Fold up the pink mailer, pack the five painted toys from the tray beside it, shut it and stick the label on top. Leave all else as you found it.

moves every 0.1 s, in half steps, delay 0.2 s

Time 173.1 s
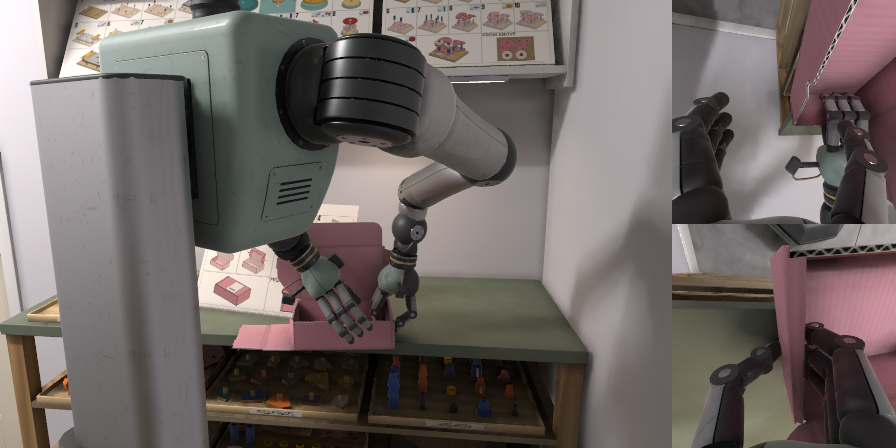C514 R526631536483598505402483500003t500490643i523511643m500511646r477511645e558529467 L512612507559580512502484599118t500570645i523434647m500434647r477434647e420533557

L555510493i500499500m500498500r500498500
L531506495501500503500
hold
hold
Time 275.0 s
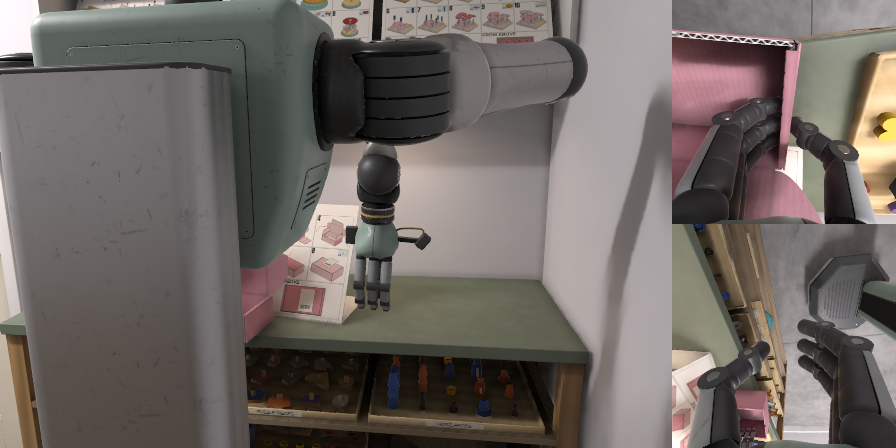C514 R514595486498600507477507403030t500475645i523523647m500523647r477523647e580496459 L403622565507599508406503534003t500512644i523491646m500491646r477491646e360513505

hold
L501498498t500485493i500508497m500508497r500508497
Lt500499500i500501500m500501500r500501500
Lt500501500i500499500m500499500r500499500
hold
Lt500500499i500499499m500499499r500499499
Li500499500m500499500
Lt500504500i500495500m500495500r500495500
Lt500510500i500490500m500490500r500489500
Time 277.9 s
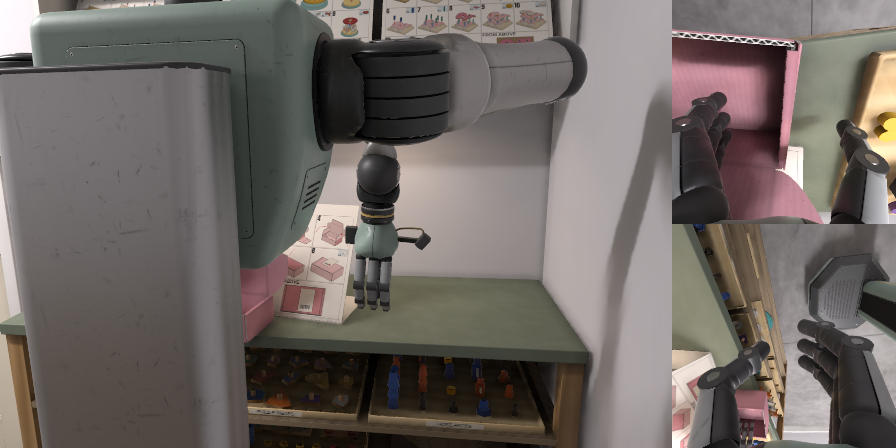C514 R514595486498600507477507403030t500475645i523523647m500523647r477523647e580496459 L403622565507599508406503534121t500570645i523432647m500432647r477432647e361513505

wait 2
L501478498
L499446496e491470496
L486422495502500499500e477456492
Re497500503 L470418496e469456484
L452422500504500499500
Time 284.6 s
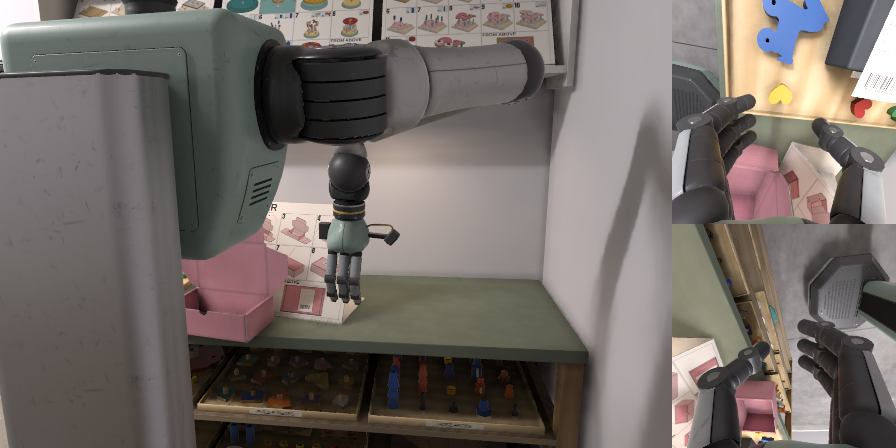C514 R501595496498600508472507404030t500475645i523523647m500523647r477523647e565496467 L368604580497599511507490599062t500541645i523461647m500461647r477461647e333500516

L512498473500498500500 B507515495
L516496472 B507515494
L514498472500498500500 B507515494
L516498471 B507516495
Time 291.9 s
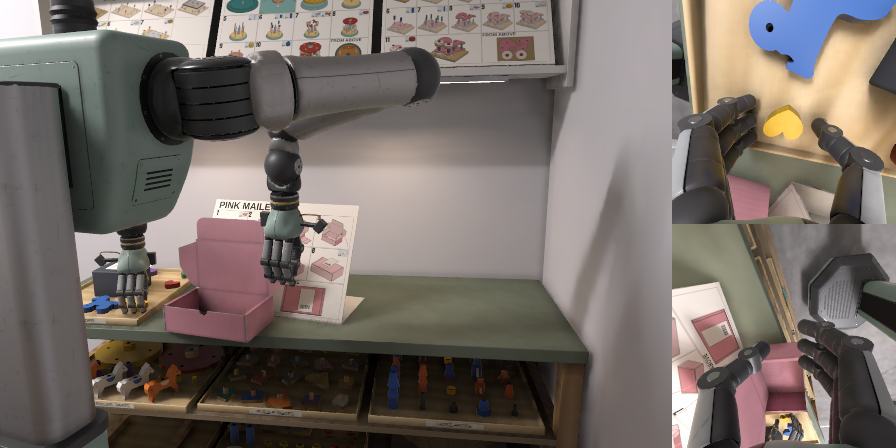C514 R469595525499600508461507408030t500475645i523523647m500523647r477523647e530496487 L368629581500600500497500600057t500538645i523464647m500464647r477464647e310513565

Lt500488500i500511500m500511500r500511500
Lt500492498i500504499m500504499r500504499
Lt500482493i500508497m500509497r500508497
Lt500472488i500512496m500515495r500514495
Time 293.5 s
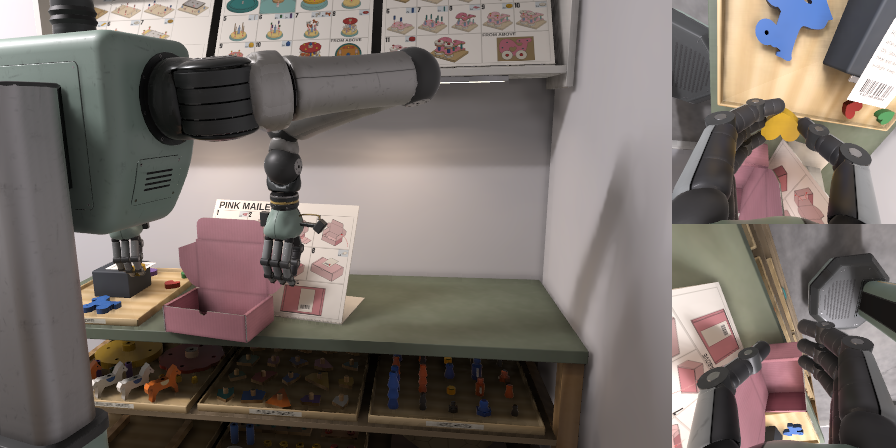C514 R469595524499600508461507408030t500475645i523523647m500523647r477523647e530496487 L368604581504598518497483598032t500523644i523492642m500473647r477474647e299502559

hold
L498498494508500498500t500481493m500517495r500516495
L498498494514500496500t500493498m500506499r500506499
Lt500501500m500499500r500499500
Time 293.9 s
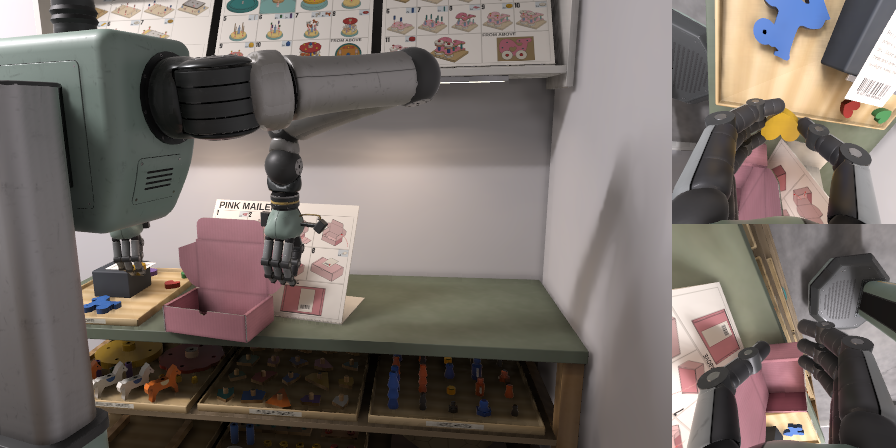C514 R470595525499600508461507408030t500475645i523523647m500523647r477523647e530496487 L368604581504598518497482598032t500523644i523492642m500473647r477474647e298503559

Li500499500
L502498500502500500500i500498500
L502498498t500501500m500499500r500499500
Lt500502500i500496501m500498500r500498500
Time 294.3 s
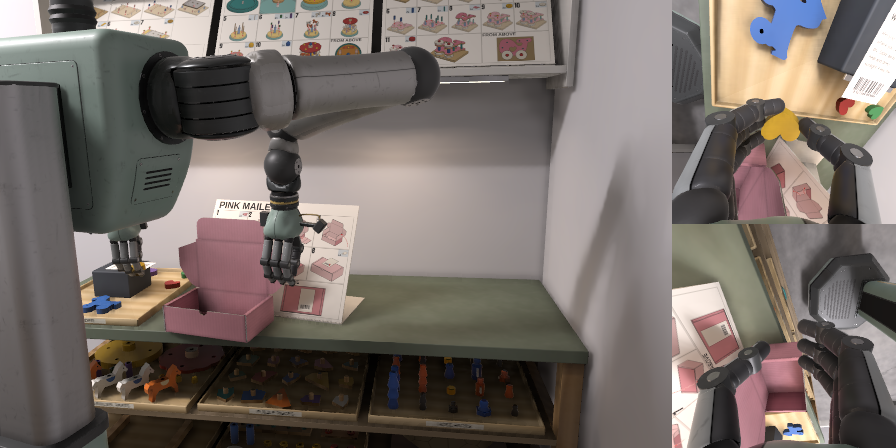C514 R469595525499600508461507408030t500475645i523523647m500523647r477523647e530496487 L368604581505597523497477597037t500525644i523491642m500471647r477471647e297503558

Lt500508500i500489502m500494499r500494499
Lt500513500i500479503m500491499r500490499
Lt500514501i500476504m500490500r500489500
Lt500509501i500482503m500494500r500493500
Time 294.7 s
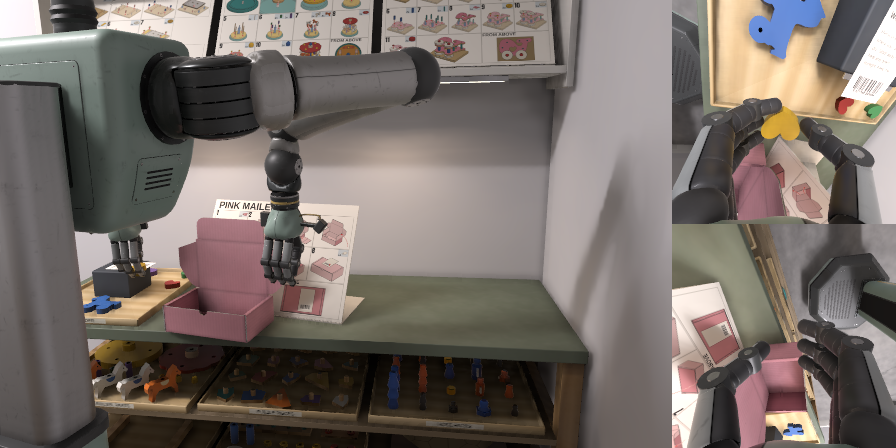C514 R469595525499600508461507408030t500475645i523523647m500523647r477523647e530496487 L368604581505597524497476597044t500529644i523484643m500468647r477468647e297503558

Li500489501m500498500r500498500
hold
L500508498494504502500r500501500
L502528500484512504500t500501500i500499500
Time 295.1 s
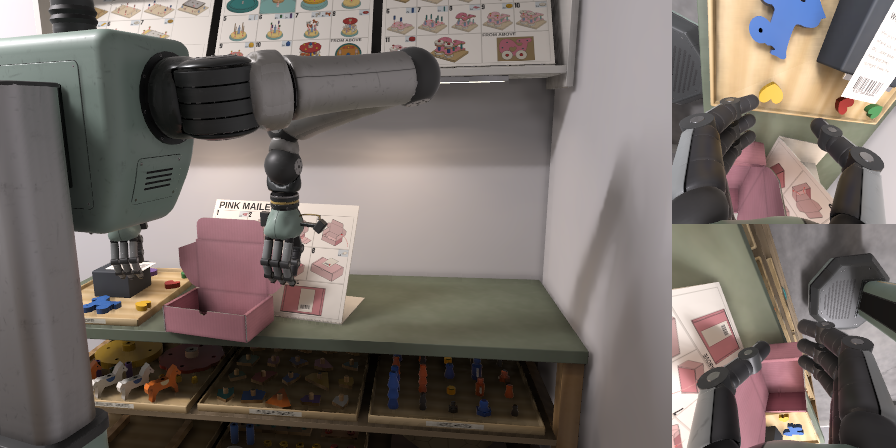C514 R470595525499600508461507408030t500475645i523523647m500523647r477523647e530496487 L368604581505597524497476597061t500540645i523463646m500461647r477460646e297503558

L504542504478518507500
L506546504476518507500
L506548502478516507500
L502550500484512506500e539518521
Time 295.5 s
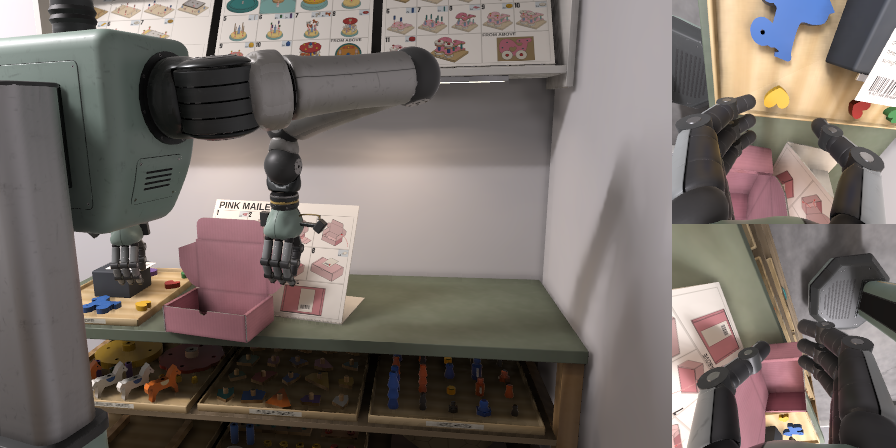C514 R469595525499600508461507408030t500475645i523523647m500523647r477523647e530496487 L368611581503599511507489599062t500540645i523461646m500461647r477461646e303506562

L500552498492508502500e530518515
L498552498
L498546498500500500500
L500532498
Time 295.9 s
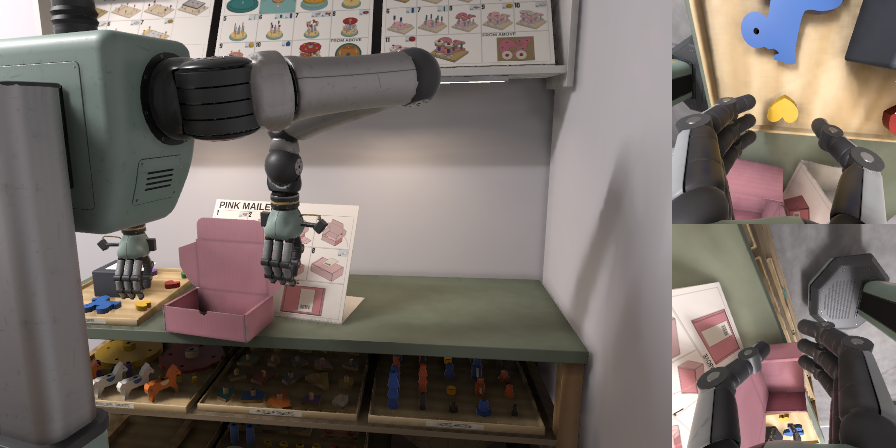C514 R470595525499600508461507408030t500475645i523523647m500523647r477523647e530496487 L369623582500600500515500599062t500540645i523461646m500461647r477461646e309510565

L500520498
hold
hold
Lt500498500i500502500m500502500r500502500
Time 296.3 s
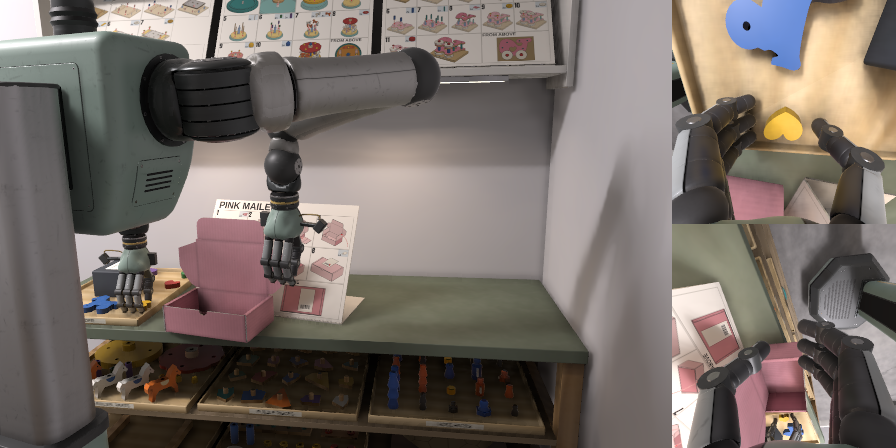C514 R470595525499600508461507408030t500475645i523523647m500523647r477523647e530496487 L369629582500600500515500599062t500540645i523461646m500461646r477461646e311513566

Lt500495500i500505500m500505500r500505500
Lt500491500i500508500m500509500r500508500
Lt500489500i500511500m500511500r500511500
Lt500488500i500512500m500512500r500512500
Lt500488500i500512500m500512500r500512500
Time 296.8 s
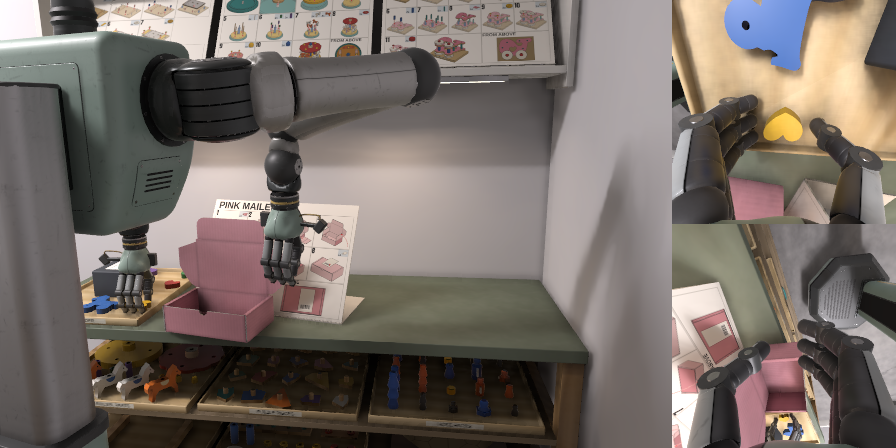C514 R470595525499600508461507408030t500475645i523523647m500523647r477523647e530496487 L369629582500600500515500599052t500536645i523467646m500466647r477466647e311513566

Lt500494499i500502500m500503500r500503500
L500500496t500483494i500506498m500507498r500507498
Lt500472488i500511496m500513495r500513495
Lt500471487i500513496m500516495r500516495
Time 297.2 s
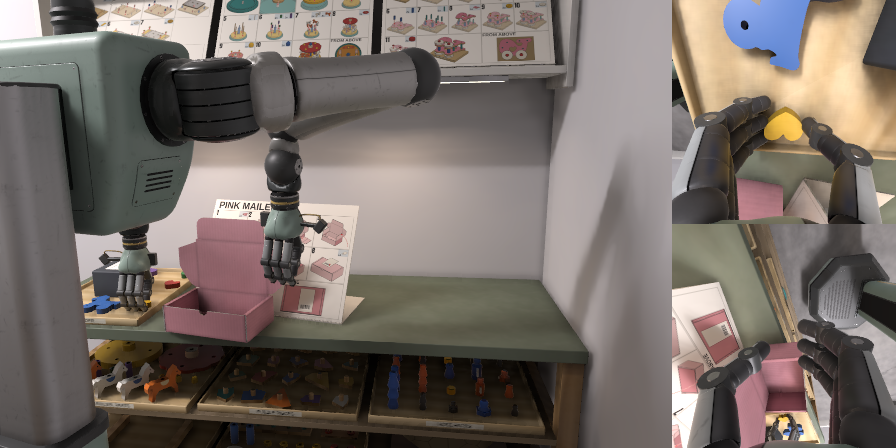C514 R470595525499600508461507408030t500475645i523523647m500523647r477523647e530496487 L369629582500600501515499599036t500528645i523477646m500474647r477475647e311513566

Lt500472488i500510497m500519494r500519494
Lt500474489m500521494r500520494
hold
hold
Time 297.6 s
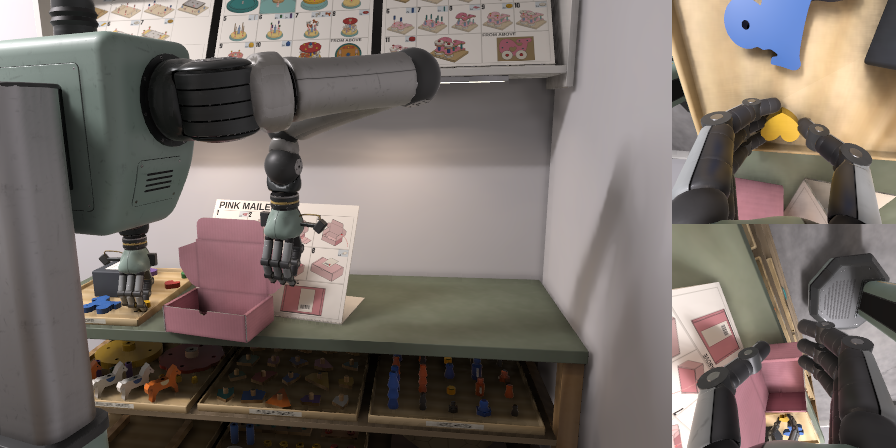C514 R470595525499600508461507408030t500475645i523523647m500523647r477523647e530496487 L369629581500600500515500599032t500523643i523490642m500473646r477474647e311513566

L500486498
L500468498
L502436498506500498500
L500410496512500498500
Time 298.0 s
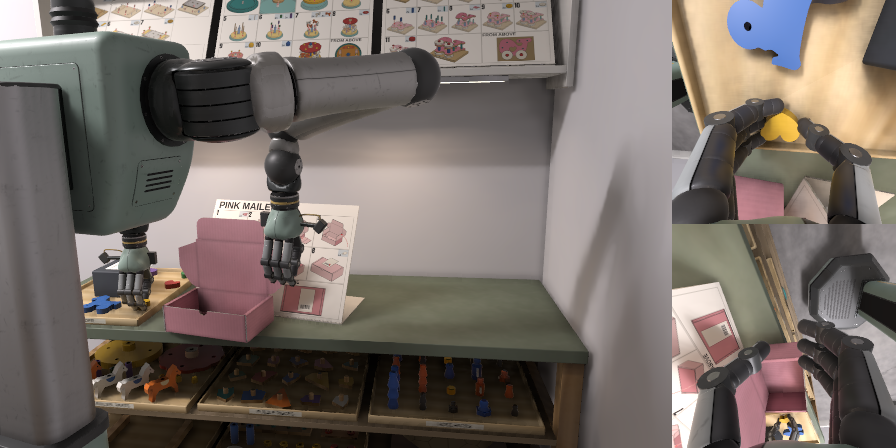C514 R470595525499600508461507408030t500475645i523523647m500523647r477523647e530496487 L369626581500600500515500599032t500523643i523491642m500473647r477473647e310511565

Re500502500 L500400494520500497500e463454481
L500404494526500495500e461460477
L500444496516500496500e480478487
hold
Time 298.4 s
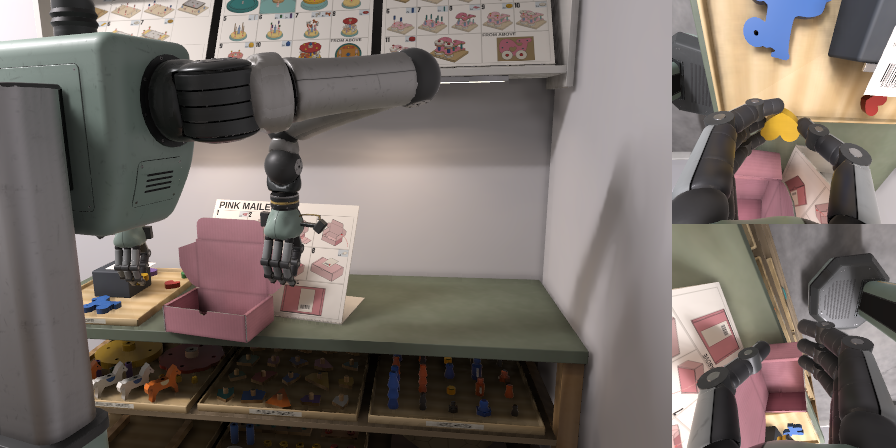C514 R469595524499600508461507408030t500475645i523523647m500523647r477523647e530496487 L369606581503599515515485598032t500523643i523491642m500473647r477473647e301503561

L500500500t500475490r500521493
hold
L500498496500496500500
L504498488500478498500
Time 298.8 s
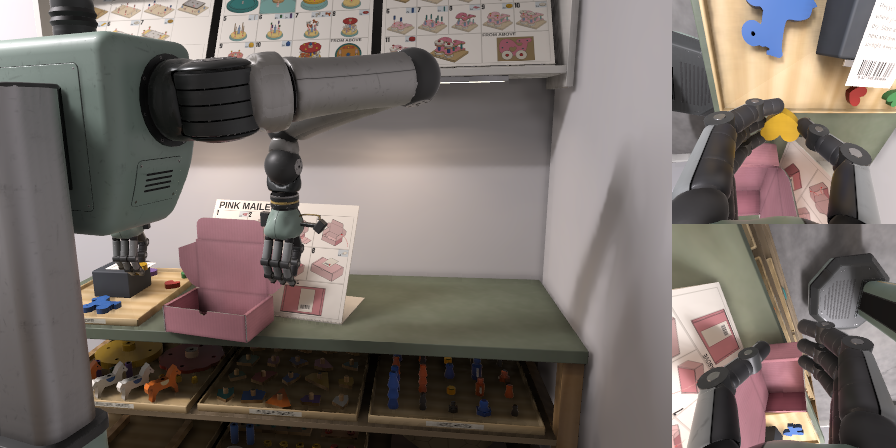C514 R470595525499600508461507408030t500475645i523523647m500523647r477523647e530496487 L369604582504599517514483598032t500523643i523491642m500473647r477473647e300501560

L511498480498460494500
L513498478496452492500
L513498478496450494500
L513498478496448494500
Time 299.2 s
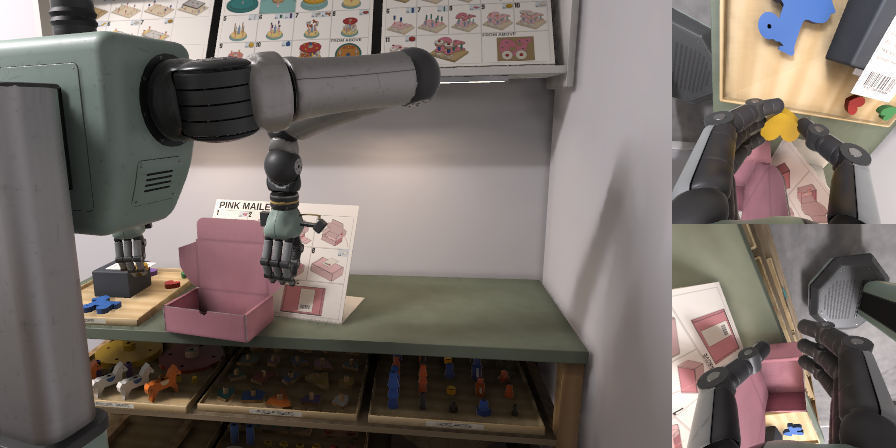C514 R469595525499600508461507408030t500475645i523523647m500523647r477523647e530496487 L371604578503599516484485597032t500523644i523491642m500473647r477473647e301502561

L511498478496448494500
L511498478494448492500e514500508
L511500478494450492500
L511498478496448494500
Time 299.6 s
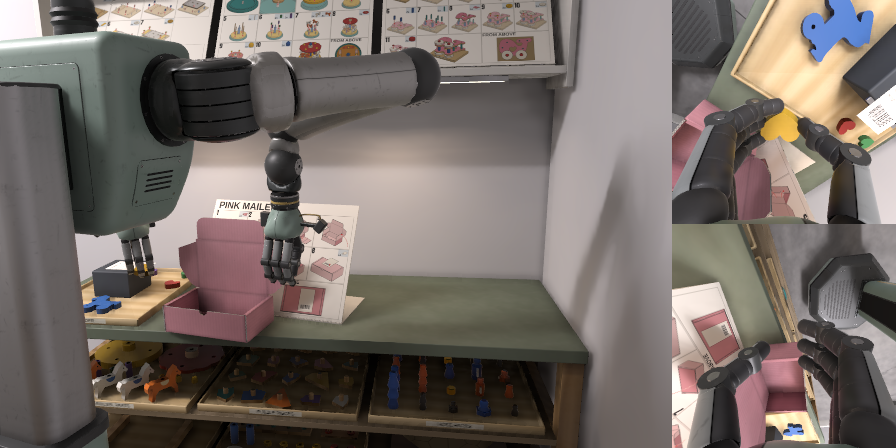C514 R470595525499600508461507408030t500475645i523523647m500523647r477523647e530496487 L374604574503599514447490584032t500523644i523491642m500473647r477473647e304503562

L513498478496448494500
L513498480496450492500
L513498480496450492500
L515498478496450494500
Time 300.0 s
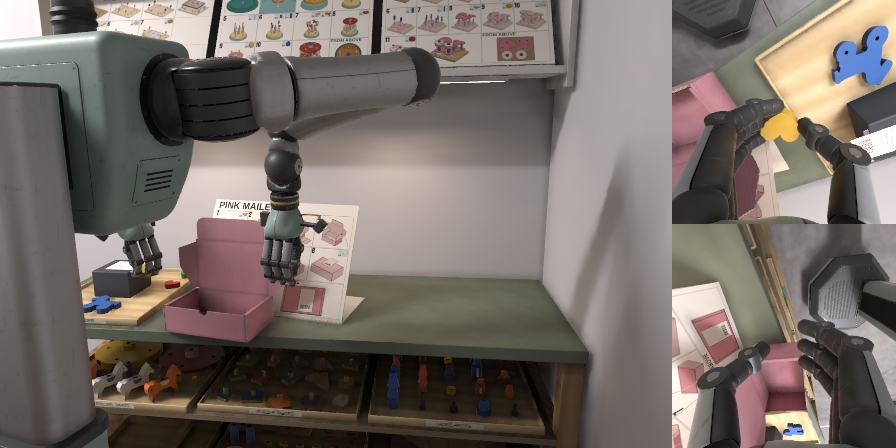C514 R470595525499600508461507408030t500475645i523523647m500523647r477523647e530496487 L376604570504599512418496558032t500523644i523491642m500473647r477473647e306504563

L521498477494454496500e528498515
L549498465486472502500
L573498456478490507500t500476490m500522493
L555498468484498508500
